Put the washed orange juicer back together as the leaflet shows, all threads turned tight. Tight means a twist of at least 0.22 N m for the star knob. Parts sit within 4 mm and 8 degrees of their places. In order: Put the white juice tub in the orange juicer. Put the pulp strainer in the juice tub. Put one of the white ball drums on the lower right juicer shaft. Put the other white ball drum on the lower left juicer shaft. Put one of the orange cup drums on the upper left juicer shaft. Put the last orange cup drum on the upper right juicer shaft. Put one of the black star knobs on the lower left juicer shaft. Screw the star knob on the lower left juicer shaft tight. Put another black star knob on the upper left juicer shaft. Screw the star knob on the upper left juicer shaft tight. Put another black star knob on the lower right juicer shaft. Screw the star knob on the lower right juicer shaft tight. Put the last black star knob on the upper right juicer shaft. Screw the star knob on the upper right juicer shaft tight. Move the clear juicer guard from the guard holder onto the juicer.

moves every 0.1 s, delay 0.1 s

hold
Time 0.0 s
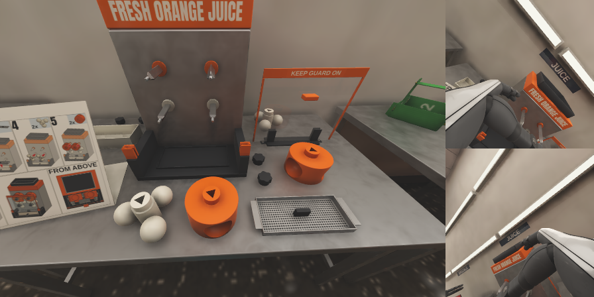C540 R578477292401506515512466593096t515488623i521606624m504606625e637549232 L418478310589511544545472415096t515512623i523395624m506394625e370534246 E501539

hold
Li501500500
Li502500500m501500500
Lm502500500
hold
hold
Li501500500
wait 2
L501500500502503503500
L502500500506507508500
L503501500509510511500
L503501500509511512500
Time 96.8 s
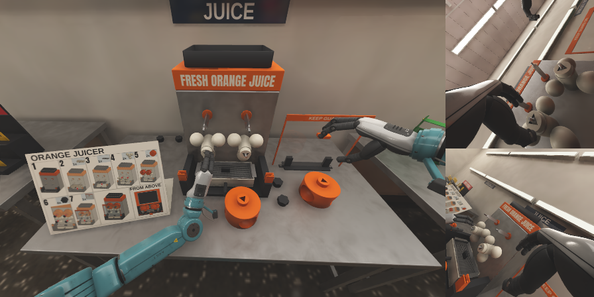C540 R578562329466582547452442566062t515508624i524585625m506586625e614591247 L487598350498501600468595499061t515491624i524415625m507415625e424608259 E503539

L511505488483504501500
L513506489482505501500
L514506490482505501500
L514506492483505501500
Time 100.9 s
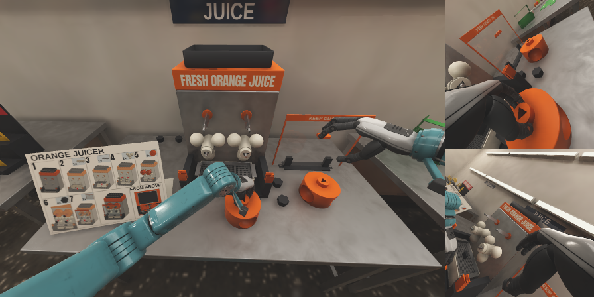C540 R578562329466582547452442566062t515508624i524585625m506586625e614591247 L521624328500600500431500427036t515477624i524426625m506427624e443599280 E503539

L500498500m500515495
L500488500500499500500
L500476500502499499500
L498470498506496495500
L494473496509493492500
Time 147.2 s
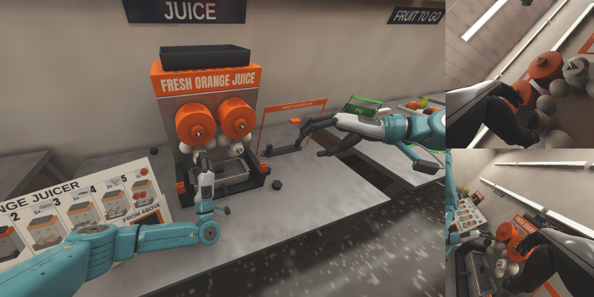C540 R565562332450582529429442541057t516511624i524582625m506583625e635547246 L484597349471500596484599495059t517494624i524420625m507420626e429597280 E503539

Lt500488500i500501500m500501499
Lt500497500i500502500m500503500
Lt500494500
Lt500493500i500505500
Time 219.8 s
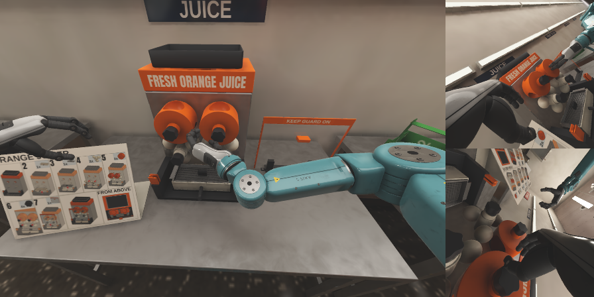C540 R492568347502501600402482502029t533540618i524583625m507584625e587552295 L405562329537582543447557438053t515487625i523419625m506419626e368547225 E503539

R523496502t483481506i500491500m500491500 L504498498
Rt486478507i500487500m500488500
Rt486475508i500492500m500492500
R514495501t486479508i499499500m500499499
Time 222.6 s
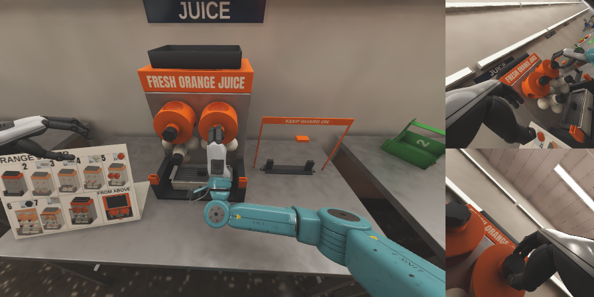C540 R498568349504499600508400499036t510519624i526570625m507569626e565588283 L405562330537582544446557438053t515487625i523419625m506419626e367547225 E503539

R500502498500500513500t504511499
Rt504510499i498492498m500492497
hold
R499502499
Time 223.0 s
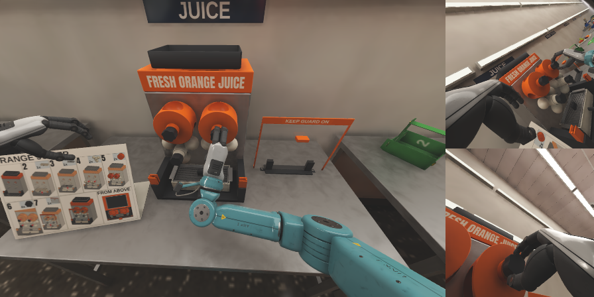C540 R498568349504499600535407498037t511518624i525570626m506569626e558591281 L405562330537582543446557438053t515487625i523419625m506419626e367547225 E503539

Rt502511498m500492497
hold
hold
Rt502513498i498491498m500491497
Rt502514498i498490498m500490496
Rt502515498
hold
hold
hold
Rt501513498
Rt501512498i498491498m500491497
hold
hold
Rt501511498
hold
hold
hold
Rt501513498i498490498
hold
Rt501514498m500490496
hold
hold
Rt501513498
hold
hold
hold
Rt501512498i498491498m499491496
hold
hold
Rt502513498
hold
Ri498490498m500490496
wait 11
Rt501510499i499493499m500493498
Rt500503500i500498500m500497500
Rt500499500i500501500m500501500
Rt500499500
Rt500498500i499502500m500501499
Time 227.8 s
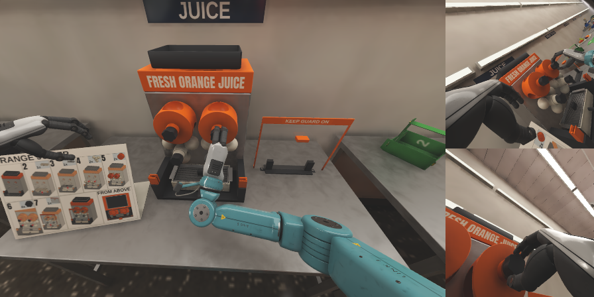C540 R498568349504500600536407498039t510517624i525572626m506571627e558591281 L405562330537582544446557438053t515487625i523419625m506419626e367547225 E503539

Rt500497500i499502500m500502499
Rt501494500i499506500m500506499
Rt503491500i499512499m500514499
Rt504494500m500514499
Rt503499500i500505499m500507499
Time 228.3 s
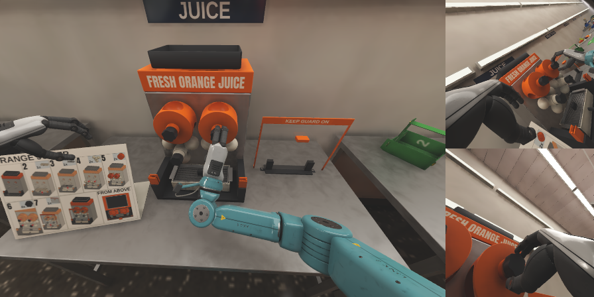C540 R498568349504500600536407499052t511512624i524579626m506578626e558591281 L405562330537582544446557438053t515487625i523419625m506419626e367547225 E503539

R501499500t502501500m500500499
R502494500m500497500
R502489500500500499500
R494485500500500492500
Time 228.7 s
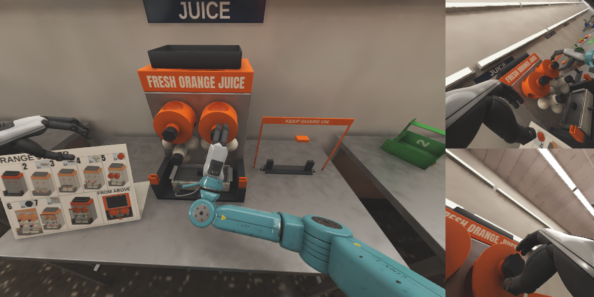C540 R499567348504500600536407499059t514510624i524584625m506584625e558591281 L405562330537582544446557438053t515487625i523419625m506419626e367547225 E503539

R486483501500501485500t501501500e501488510
R486478500500500483500e505485512
R493477500499500482500t502508500e512485512
R503478500499500482500t501511500e521486510
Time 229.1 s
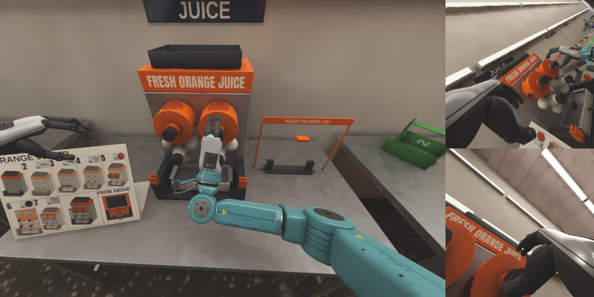C540 R494561349505500600518402499066t515502624i524584625m506583625e559587284 L405562329537582543446557438053t515487625i523419625m506419626e367547225 E503539

R510481499500500482500t499514500e528486509
R517489499501500481500t493517500
R520502501500501480500t491510500
R517512502499501480500t490502500
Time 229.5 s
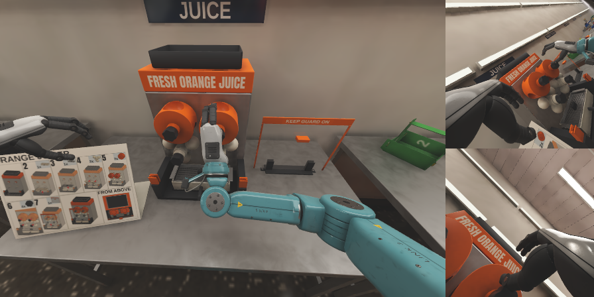C540 R496553348504499600492400500053t522516624i524584625m506583625e570581288 L405561330537582544446557438053t515487625i523419625m506419626e367547226 E503539

R510520502498500481500t493496500
R501525502498500481500t495492500
R493525502499500481500t499489501e507495501
R484523502499500481500t503489501e498494504
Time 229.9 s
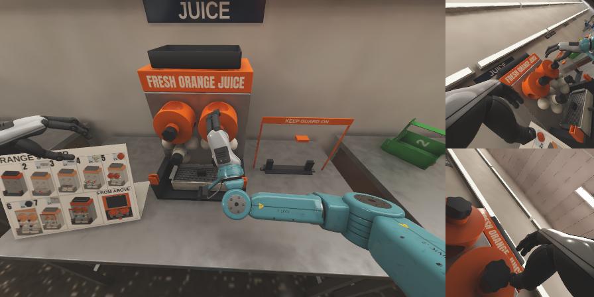C540 R500559348505500600464407502048t509521623i524584625m506583625e580579287 L405561329537582544446557438053t515487625i523419625m506419626e367547226 E503539

R476519501498500481500t507489501e491494505
R471514501497499481500t510488502e487493507
R470503501498498482500t515496502e486489509
R474493500499499483500t517504502e490484510
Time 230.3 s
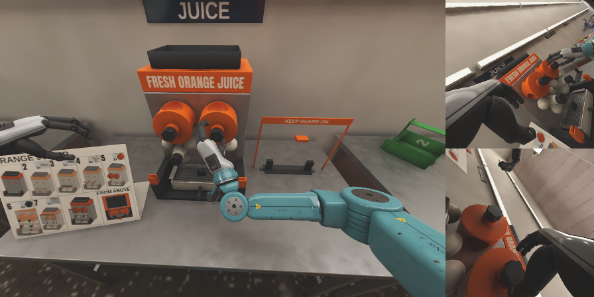C540 R493566349506500600439421503066t503502623i524584625m506583625e578576290 L405561330537582544446557438053t515487625i523419625m506419626e367547225 E503539

R477486499499498483500t521512502
R482481498499497482500t522520502
R488478498500497482500t517529501
R495479497501497483500t509535501
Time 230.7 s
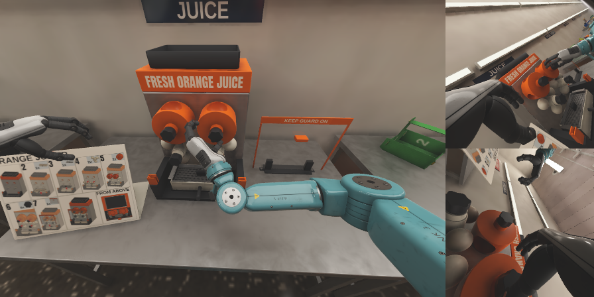C540 R489564349507502600420440507083t517485622i524584625m506583625e577568293 L405561329537582544446557438053t515487625i523419625m506419626e366547225 E503539

R500484497501497483500t500540500e515470505
R504492497501497483500t491543498e516472503
R507499497501498483500t486541498e515477501
R505507497501498482500t482536497e510482500
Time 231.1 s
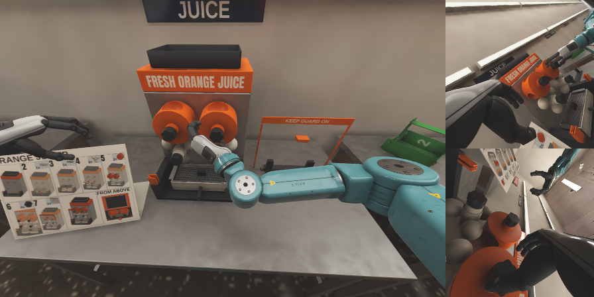C540 R493563349506502600407464506071t540498622i524584625m506583625e584558294 L405561329537582543446557438053t515487625i523419625m506419626e366547225 E503539

R503512498501499483500t480530497e505486501
R505509498501499489500t481525497
R508502498t482513499i500497500m500497500
R505497498500500499500t487499502i500491500m500492500
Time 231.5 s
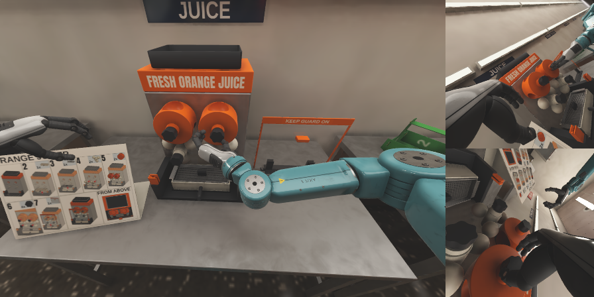C540 R497569349505500600401485505048t528520622i524584625m506583625e589553294 L405561329537582543446557438053t515487625i523419625m506419626e367547225 E503539

Rt489493502i500487500m500488500
R499496499t492498501i500492500m500492500
Rt498508500i500501500m500501500
Rt500518498i499500500m500500499
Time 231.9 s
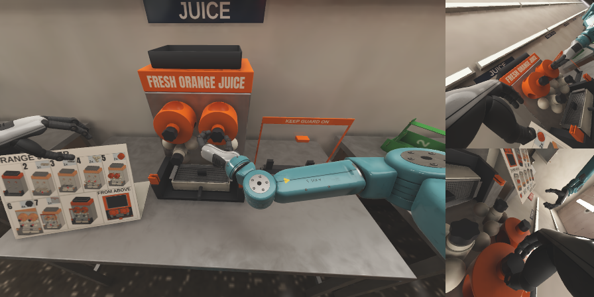C540 R498568348504500600401486504041t516517624i524573625m506573625e591553294 L405561330537582544446557438053t515487625i523419625m506419626e367547226 E503539

Rt501526494i499494499m500495497
Rt501526493i499492498m500492497
R498500500500500503500t501527492i499488498m499489497
R498500500501500521500
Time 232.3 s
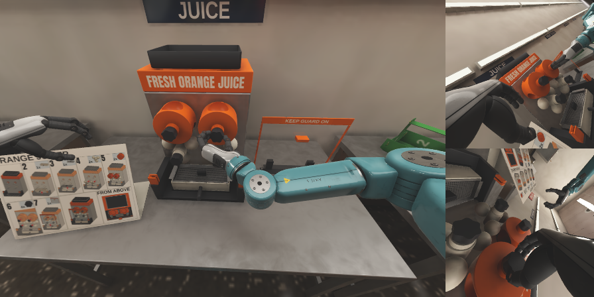C540 R499568348505500600401486505037t516523624i524575625m506575624e590553293 L405561329537582544446557438053t515487625i523419625m506419626e367547225 E503539

R498500500502499541500e494551488
R498499500503499551500t505527492
R498497500503500553500t510526493m500489497e475552486
R498499499503500553500t513526493
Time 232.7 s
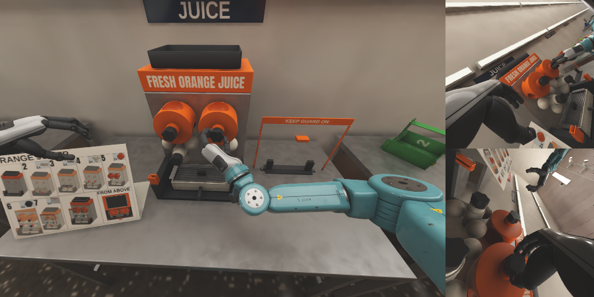C540 R499568349505500600419442504035t508524623i525573625m506574624e588570289 L405561329537582543446557438053t515487625i523419625m506419626e367547225 E503539

R497501498503499550500e463536488
R495502496502499532500t517521495m500497499
R495501496t520517496i497493498m500499499
Rt521513498i496494499m500499500
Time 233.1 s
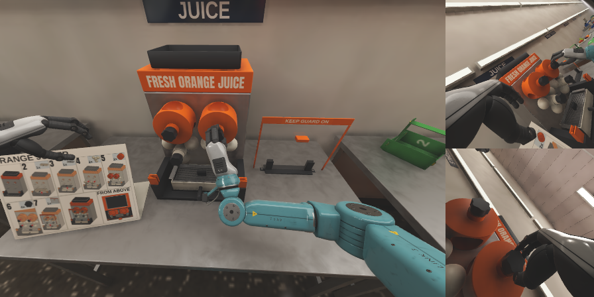C540 R499568349505500600470405502028t503528622i526573625m506570624e576584285 L405561329537582544446557438053t515487625i523419625m506419626e367547225 E503539

R495500497500499502500t519510498i496495499m500501500
Rt518509499i497495499
Rt511507499
R492502497t502502500i501499500
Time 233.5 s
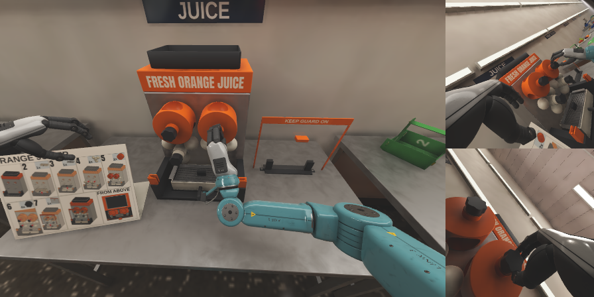C540 R500568349506500600472404501030t507527623i522574625m506570624e575584285 L405561330537582544446557438053t515487625i523419625m506419626e366547226 E503539

Rt498500500i502502500
Rt499499500i502503500m500501500
Rt502499500i501503500m500502500
Rt504499500i500503500m500502500
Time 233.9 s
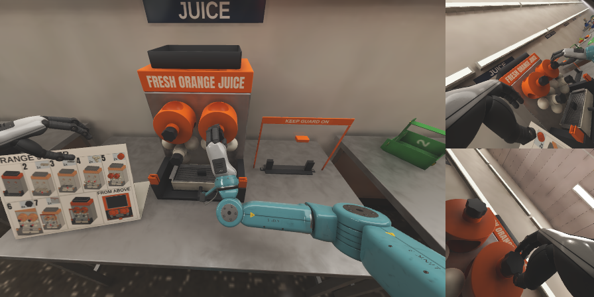C540 R499568349505500600472404501034t501525623i524576625m506571624e575585285 L405562330537582544446557438053t515487625i523419625m506419626e367547225 E503539

Rt506494500i500506500m500506500
Rt510489501i500507500m500511501
Rt512488501i500504500
Rt510492501i499500500m501504501
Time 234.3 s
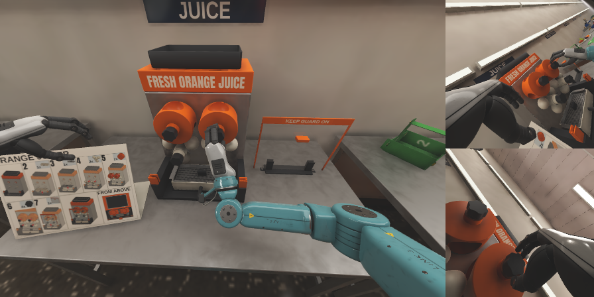C540 R498568348505500600472404501047t506518623i524582625m506578624e575585285 L405562330537582544446557438053t515487625i523419625m506419626e367547225 E503539

R500500498t505498500i500497500m501499500
R499500487t501501500
R502501475t500505500i500497500m500498500
R516505475501500502500t500510500i500493500m500493500
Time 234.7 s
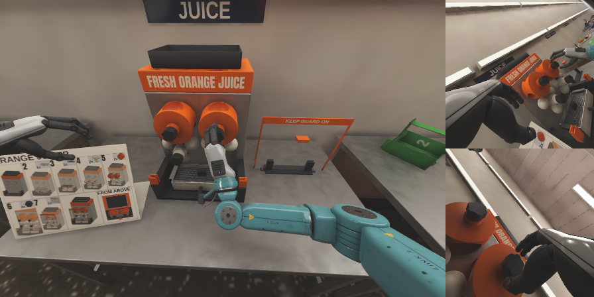C540 R498568346504500600473404501055t515511624i524581625m507582625e575586284 L405562329537582544446557438053t515487625i523419625m506419626e367547225 E503539

R532511484502499505500t500507501m500492501e528505488
R543514498502499506500t500506500i500497500m500497500e535499488
R549515509501500506500t500499500i500499500m500499500e536495488
R551514515501500506500t500503500i500496500m500496500e535493488
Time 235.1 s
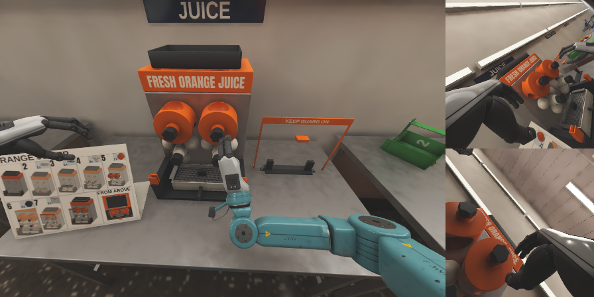C540 R510572339503499600478402499040t515519624i524575625m507575625e586588279 L405562329537582544446557438053t515487625i523419625m506419626e367547225 E503539

R550514518501500505500t500503500e532493488
R550514519500500504500i500496500e528492488
R550514520500501504500t500507499i499497500m500497499e525491489
R550514520500501504500t501516497i499492499m499492498e522491490
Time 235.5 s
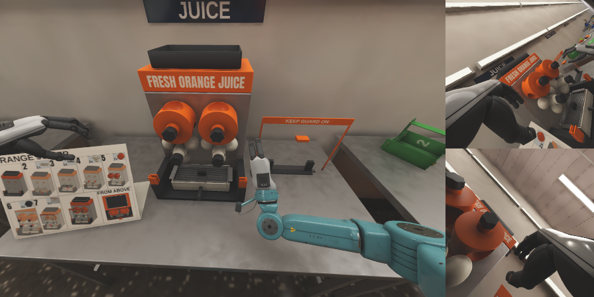C540 R531578346503498600485401499034t516522624i524571625m507571625e600584274 L405561329537582544446557438053t515487625i523419625m506419626e367547225 E503539

R549514520499501504500t500501500i500499500m500499500e519491490
R549513520499500504500t499496501i500502500m500502501e517492491
R549513520499500504500e515492492
R550513520498501504500e512493493
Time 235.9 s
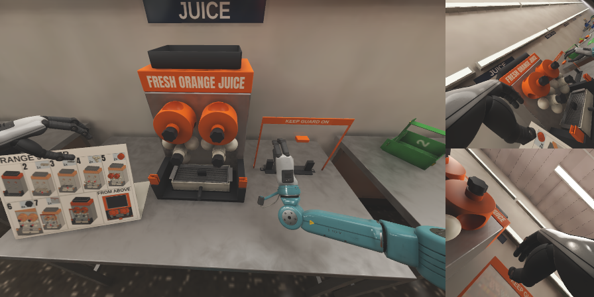C540 R553584355504499600491400499026t515528624i524568625m506568625e608581269 L405562330537582544446557438053t515487625i523419625m506419626e367547225 E503539

R550512520498501504500t500498500e509494495
R549513519498501504500e507495496
R547512518498501504500e505496498
R538510515498500503500
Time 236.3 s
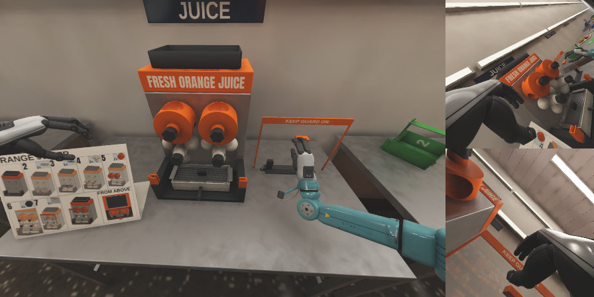C540 R575590364504501600497400501032t515523624i523570625m506570625e613578267 L405562330537582544446557438053t515487625i523419625m506419626e367547225 E503539

R527507511
R515503506499501501500
R505501502
hold
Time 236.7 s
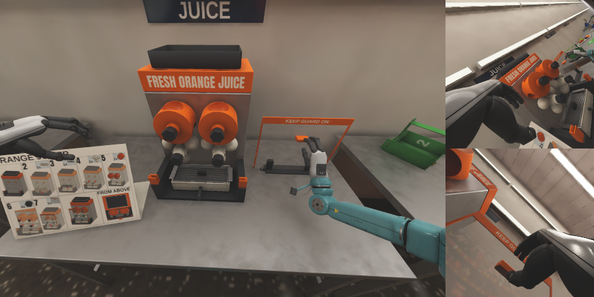C540 R587593368504503600500400503032t515523624i523570625m506571625e613577267 L405561329537582544446557438053t515487625i523419625m506419626e367547225 E503539

R500500500500500500500
hold
hold
R500500507
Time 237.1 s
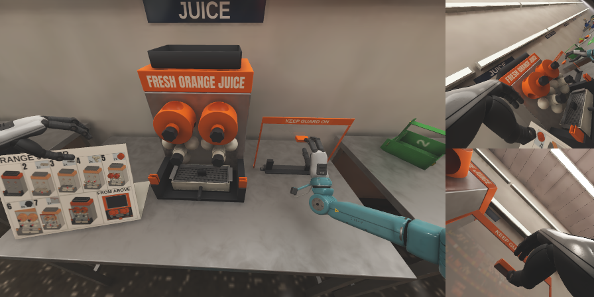C540 R587593368505504600500400504032t515523624i523570625m506571625e613577267 L405561329537582544446557438053t515487625i523419625m506419626e367547225 E503539

R500500514
R500500518
R501500519
R501501517
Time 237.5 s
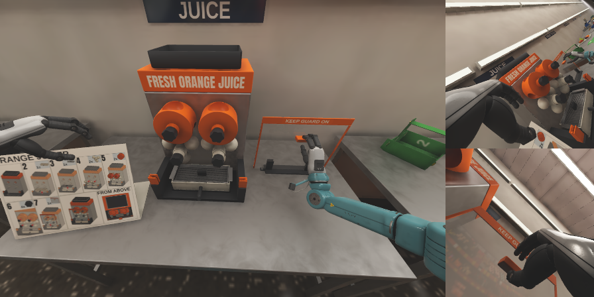C540 R587593374505503600500400503032t515523624i523570625m506571625e610578270 L405561329537582544446557438053t515487625i523419625m506419626e367547225 E503539

R500501514t500502500i500498500m500497500
R500500509t500505500i500493500m500495500
R500499504500500500500i500491500m500495500
R500500501t500504500i500496500m500494500
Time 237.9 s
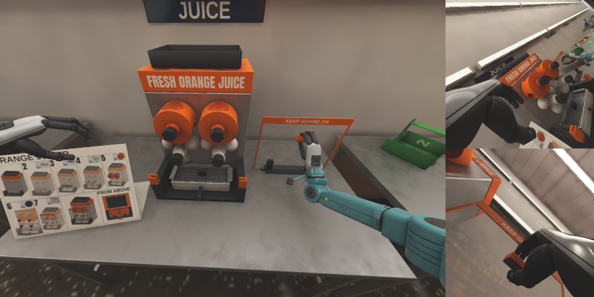C540 R588593380505503600500400503026t515526624i523567625m506567626e605579274 L405561329537582544446557438053t515487625i523419625m506419626e367547225 E503539

Rt500504500i500496500m500494500
Rm500496500
Rt500504500
Rt500502500m500498499
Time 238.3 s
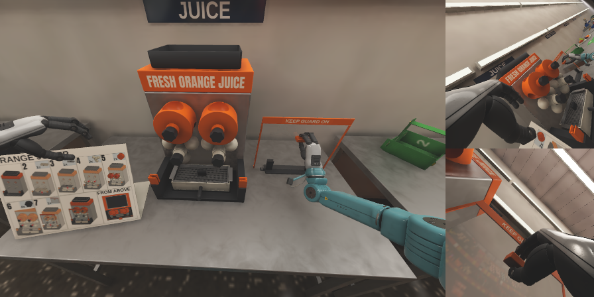C540 R588593380505503600500400503016t515530624i523561625m506561626e605579274 L405561329537582544446557438053t515487625i523419625m506419626e367547225 E503539

Rt501509498i500495499m500494498
Rt502518494i499491497m499490496
Rt502523491i498489496m499488495
R500498500
R500487500i498489497m499488495
R500475500
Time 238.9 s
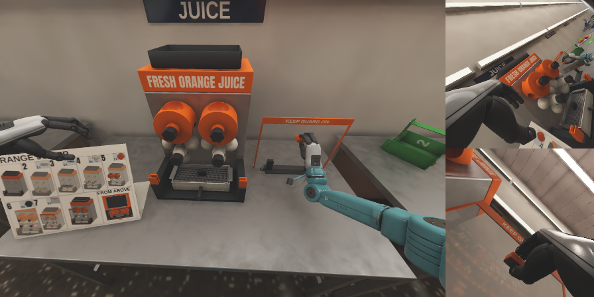C540 R588593380505504600500400504011t515533624i523559625m506559625e605578274 L405561329537582543446557438053t515487625i523419625m506419626e367547225 E503539

R500464499t503523491i499491497
R498461496501499500500t503524491m500491496
R493462489501497500500e521479491
R487465481501495500500
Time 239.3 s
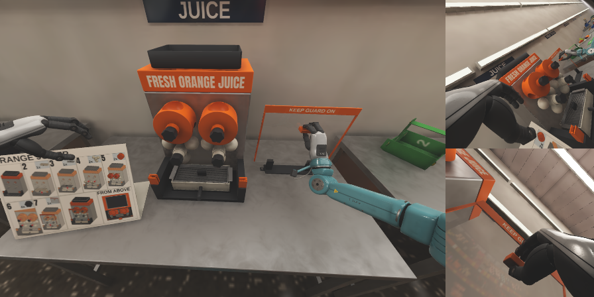C540 R587579379504503600500400503010t515531624i523557625m506557625e612573272 L405561329537582544446557438053t515487625i523419625m506419626e367547225 E503539

R483468476501494500500
R480471473501494500500
R478474472502494501500
R476476471502494501500
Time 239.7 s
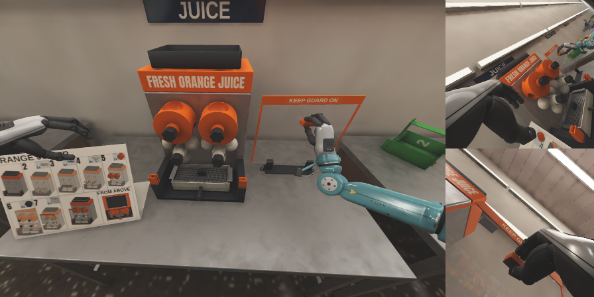C540 R579566368496503600500400503010t515532624i523558625m506558625e621566266 L405562329537582544446557438053t515487625i523419625m506419626e367547225 E503539

R474478471501495500500
R472480472501495500500
R469483473501495500500e503496498
R467485474501496500500e500498502
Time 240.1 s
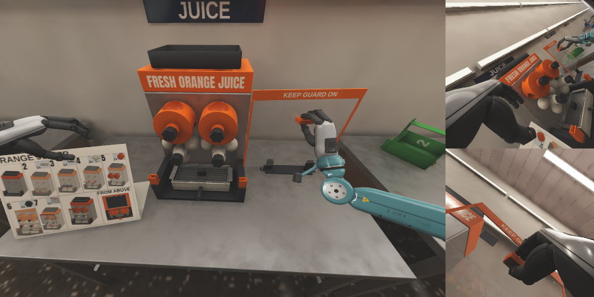C540 R567557356488502599501400502010t515532624i523558625m506558625e625563261 L405561329537582544446557438053t515487625i523419625m506419626e367547225 E503539

R465487476502496500500e495502506
R463490477e492505509
R462492479501498500500e488508513
R461493481e485511516
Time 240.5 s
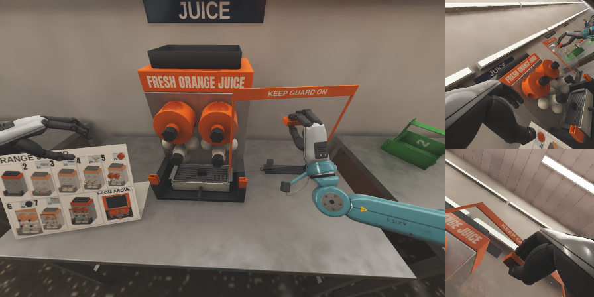C540 R552553346484501599500400501010t515532624i523558625m506558625e623564263 L405562330537582544446557438053t515487625i523419625m506419626e367547225 E503539

R460494482501499500500e480513519
R459494483502500500500e475515521
R458495485e470516523
R457497486501501500500e465517523
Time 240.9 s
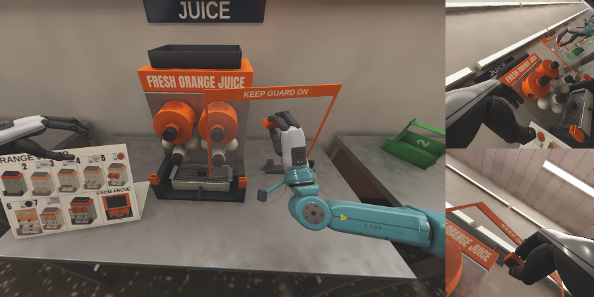C540 R535550338484499599501400499010t515532624i523558625m506558625e615569271 L405561329537582544446557438053t515487625i523419625m506419626e367547225 E503539

R456498487501502500500e460517523
R456497488502503500500e456516521
R456498489502504500500e453515519
R456498490501504500500e450514516
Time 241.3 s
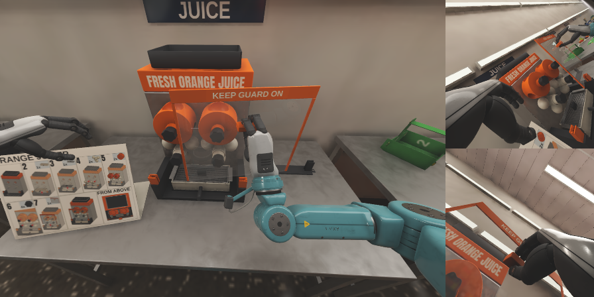C540 R516549333488498599501400498010t515532624i523558625m506558625e598577281 L405561329537582544446557438053t515487625i523419625m506419626e367547225 E503539

R456499491501504500500e448513512
R456499493501505500500e446510509
R455500495501506500500e445507506
R455501497501506500500e445505502
